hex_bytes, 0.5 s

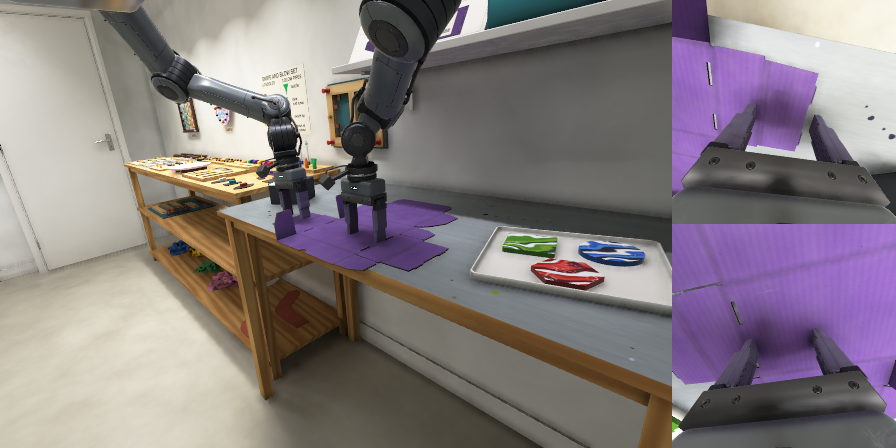R 43 268 744, 0 100 0, -65 0 76, 76. L -136 261 933, 6 100 -7, -64 9 76, 76. Base. Camera 1083, -3 31 95, 100 9 0

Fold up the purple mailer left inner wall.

8008008008008008002FE8007588557E88097FD307800800800
